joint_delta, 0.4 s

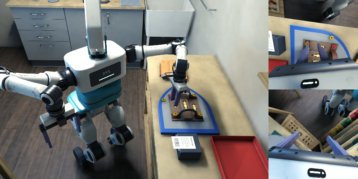R joints -8 123 27 109 -54 93 -149, 359 -359 1004, 0 0 -100, 0 100 0, 128. L joints 105 55 -87 103 -78 102 -62, 442 275 924, 0 -1 -100, -93 36 0, 39. Torso joints 239. Base. Camera 1015 -493 1829, -58 47 -66, 61 79 2

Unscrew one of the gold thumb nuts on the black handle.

R500501501498502502499500 L483451497432478491094500 T498 B500500500
